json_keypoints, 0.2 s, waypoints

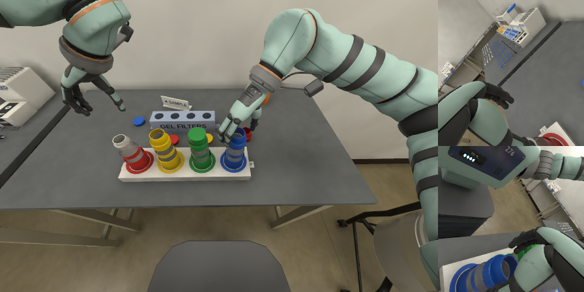R 404 -50 170, 0 0 -100, -55 83 0, 68, tips 13 -1 104, 18 79 105, 3 79 105. L 445 270 216, 0 0 -100, 9 -100 0, 63, tips 13 -1 104, 18 -77 105, 3 -77 106. Base. Head 0 43. Camera 174 1 441, 59 0 -81, 0 -100 0
{"right": {"points": [404.3, -50.2, 289.6, 428.7, -86.5, 169.5, 380.0, -13.3, 169.6], "thumb": [12.7, -1.1, 104.4], "index": [18.1, 79.5, 105.2], "middle": [3.1, 79.4, 105.3]}, "left": {"points": [444.5, 270.0, 336.5, 448.5, 228.8, 216.5, 441.1, 311.3, 216.5], "thumb": [12.5, -1.1, 104.5], "index": [18.1, -76.5, 105.2], "middle": [3.2, -76.7, 105.6]}, "base": [0.0, 0.0, 0.000], "head": [0.000, 0.751]}

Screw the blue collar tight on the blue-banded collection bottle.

{"right": {"points": [392.7, -69.1, 311.9, 427.8, -96.1, 191.9, 369.2, -30.3, 192.4], "thumb": [12.7, -1.2, 104.4], "index": [18.0, 79.7, 105.2], "middle": [3.2, 79.7, 105.3]}, "left": {"points": [440.2, 221.0, 344.0, 456.2, 182.7, 223.9, 424.4, 259.4, 224.0], "thumb": [12.6, -1.5, 104.4], "index": [18.1, -76.7, 105.2], "middle": [3.3, -76.9, 105.6]}, "base": [0.0, -0.1, 0.000]}
